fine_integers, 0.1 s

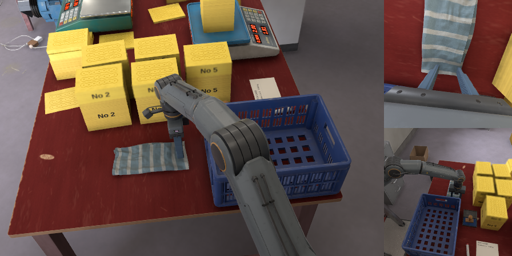R 763 251 16, -5 -3 -100, 100 1 -5, 57. Camera -119 242 1082, 67 -3 -74, -10 -99 -5
76275,25123,1621,-22043,-22247,867,5710

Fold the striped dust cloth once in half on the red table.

77029,25112,1349,-22082,-22281,790,5213
